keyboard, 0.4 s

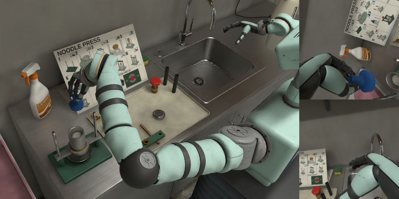R 409 652 1064, -76 60 -26, -35 -3 94, 81, tips 13 -10 103, 18 89 104, 3 90 105. L -186 650 640, -33 92 -22, 54 0 -84, 14, tips 13 -25 104, 18 -52 106, 4 -52 105. Base. Camera 996, 6 71 70, 100 -8 0

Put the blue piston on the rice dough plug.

L> a14 f79 s5 q2 x14 thumb 0 4 1 index 0 -3 0
